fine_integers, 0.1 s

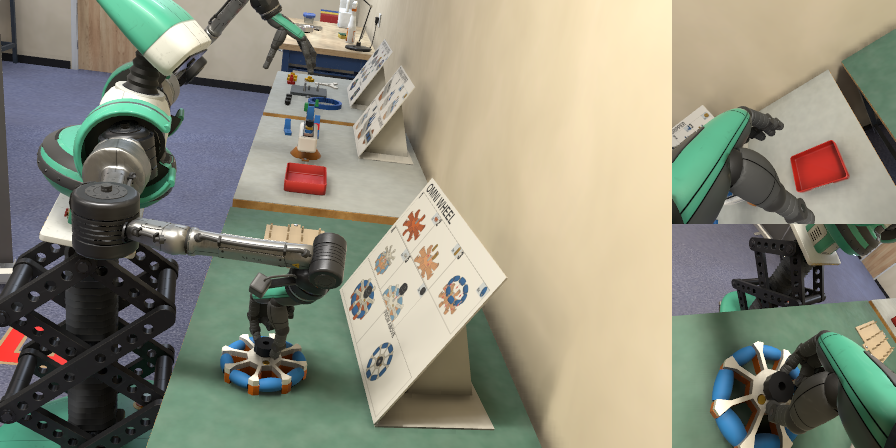R 310 -531 52, 0 0 -100, -47 88 0, 21, tips 15 22 124, 15 73 125, 6 44 74, -10 40 66, -21 39 59. L 420 329 348, 0 0 -100, -100 0 0, 96, tips 15 12 123, 21 -106 124, 4 -106 125, -13 -107 122, -28 -104 102. Base. Camera 171 -1469 663, 22 90 -38, 97 -18 13
31019,-53140,5166,7671,-30455,-14,2142,1529,2196,12411,1496,7279,12544,642,4396,7376,-978,4037,6629,-2138,3942,5949,41976,32874,34770,22213,-22206,1,9600,1507,1200,12308,2107,-10567,12423,400,-10621,12529,-1251,-10689,12155,-2812,-10440,10220,0,0,0

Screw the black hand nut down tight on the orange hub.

31039,-53121,4768,4142,-31137,-29,434,1579,3537,12117,1646,5621,12144,642,4397,7176,-978,4037,6429,-2138,3942,5749,41977,32841,34775,22215,-22208,0,9600,1507,1200,12308,2107,-10567,12423,400,-10621,12529,-1251,-10689,12155,-2812,-10440,10220,6,-3,0
